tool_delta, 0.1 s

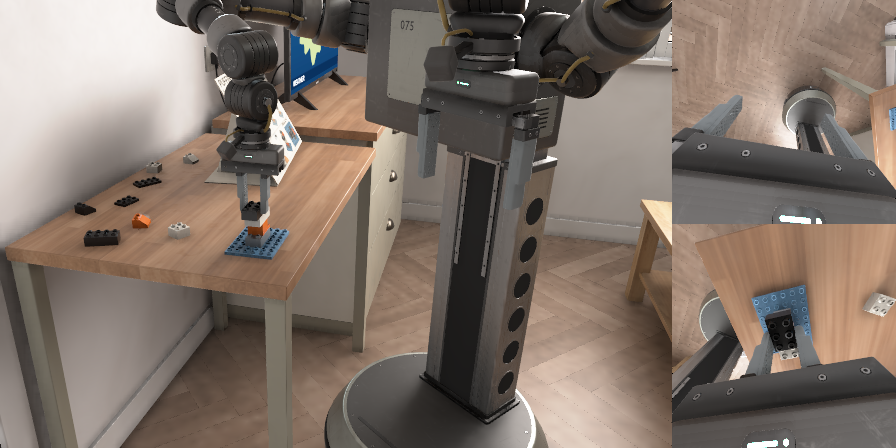R -149 427 1070, -1 100 0, -98 -1 20, 30. L 148 209 609, 0 100 0, -62 0 79, 110. Base. Camera 516, 1 40 92, 100 -2 0

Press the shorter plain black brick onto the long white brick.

R500500501501500500516 L500500500 B500500500
